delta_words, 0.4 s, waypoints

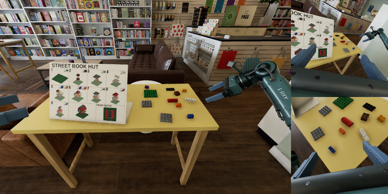R 321 307 495, -62 70 37, 51 0 86, 110. L -299 164 214, 62 18 77, 79 -13 -60, 110. Base. Camera 453, 0 55 84, 100 0 0

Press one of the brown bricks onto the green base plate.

R left 1 L right 0 B583500635
